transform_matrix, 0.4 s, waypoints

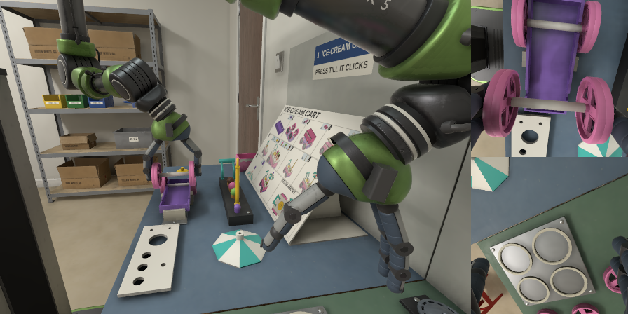R 552 -342 119, -17 5 -98, 93 -33 -17, 126, tips 0 -75 146, 12 74 147, -12 74 147. L 336 9 111, 0 2 -100, 100 0 0, 102, tips 0 59 146, 12 -59 147, -12 -60 146. Base. Camera 399 -541 313, 17 94 -29, 99 -17 1
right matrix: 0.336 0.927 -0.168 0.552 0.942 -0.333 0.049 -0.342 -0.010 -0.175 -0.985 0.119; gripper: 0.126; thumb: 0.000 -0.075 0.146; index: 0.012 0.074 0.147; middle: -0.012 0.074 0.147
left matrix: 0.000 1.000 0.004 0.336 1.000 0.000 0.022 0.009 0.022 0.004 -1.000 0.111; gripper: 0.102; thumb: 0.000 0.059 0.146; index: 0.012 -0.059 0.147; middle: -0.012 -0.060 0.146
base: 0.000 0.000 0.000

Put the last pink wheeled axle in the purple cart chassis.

right matrix: 0.336 0.926 -0.169 0.552 0.942 -0.333 0.050 -0.342 -0.010 -0.176 -0.984 0.119
left matrix: -0.001 1.000 -0.001 0.334 1.000 0.001 0.006 -0.010 0.006 -0.001 -1.000 0.095; gripper: 0.087; thumb: 0.000 0.042 0.147; index: 0.012 -0.045 0.148; middle: -0.012 -0.045 0.148
